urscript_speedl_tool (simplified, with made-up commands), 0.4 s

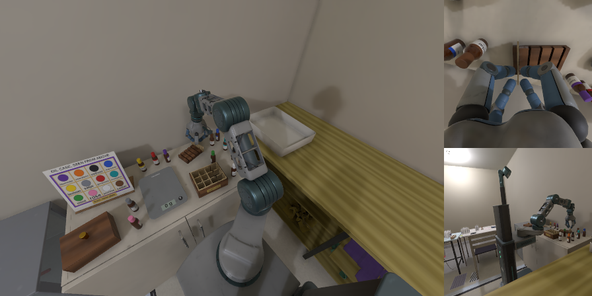R -151 625 691, -13 99 11, -99 -12 -11, 20, tips 0 -20 157, 20 0 157, 0 19 158, -20 0 157. Base. Camera 710, 0 71 70, 100 0 0

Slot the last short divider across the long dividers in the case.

speedl(in_tool([0.000, -0.001, 0.008, 0.00, 0.00, 0.00]), a=5)
rq_move(222)
set_thumb([0.000, 0.000, 0.000])
set_index([0.000, 0.000, 0.000])
set_middle([0.000, 0.000, 0.000])
set_ring([0.000, 0.000, 0.000])
set_base([0.000, 0.000, 0.000])
